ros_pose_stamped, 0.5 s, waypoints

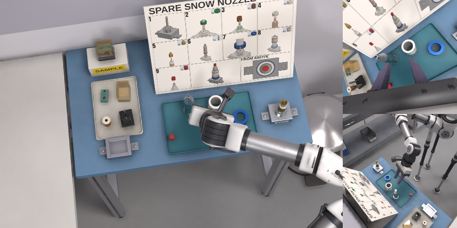R 749 -60 980, 55 -9 -83, -46 -86 -22, 43. Camera 218 137 2465, 35 -6 -94, -28 -96 -4
pose: {position: {x: 0.7490, y: -0.0604, z: 0.9803}, orientation: {x: -0.919, y: 0.264, z: -0.290, w: 0.035}}
gripper: {position: 0.0434}

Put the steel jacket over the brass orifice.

pose: {position: {x: 0.7684, y: -0.0154, z: 0.9598}, orientation: {x: -0.925, y: 0.078, z: -0.370, w: -0.026}}
